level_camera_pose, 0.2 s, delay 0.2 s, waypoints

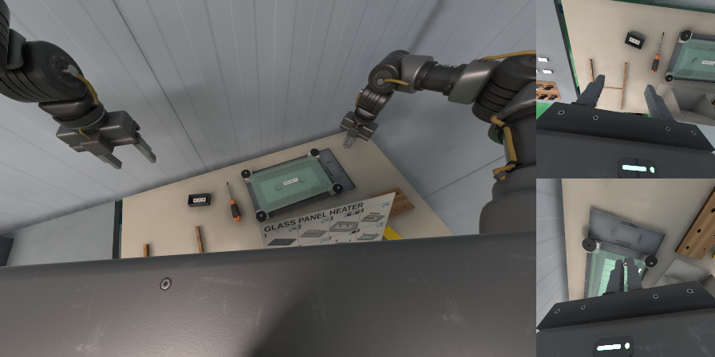R 318 553 475, 0 100 0, 77 0 -64, 8. L -325 354 252, 0 100 0, 98 0 22, 70. Base. Camera 1602, 0 87 49, 100 0 0
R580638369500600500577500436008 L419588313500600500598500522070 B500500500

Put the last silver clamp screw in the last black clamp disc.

R570635379500600500577500437000 L419588313501600500598499522070 B499500500
